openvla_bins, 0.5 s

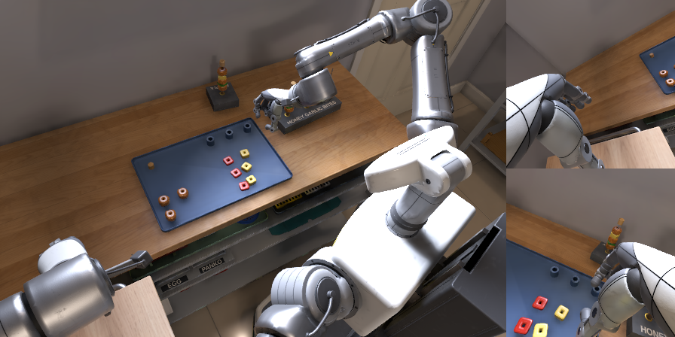R 27 -138 1111, -35 69 64, -52 -71 48, 22, tips 15 24 122, 17 77 123, 7 47 80, -11 43 71. L -281 191 637, -6 59 80, 69 61 -39, 104, tips 9 10 133, 25 -112 135, 6 -113 135, -11 -113 131. Camera 967, 6 -59 -80

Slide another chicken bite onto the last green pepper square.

55 187 119 128 128 128 54 128 128 128 128 128 128 128 128 128 128 128 128 128 128 128 128 128 128 255 128 128 128 128 128 128 128 128 128 128 128 128
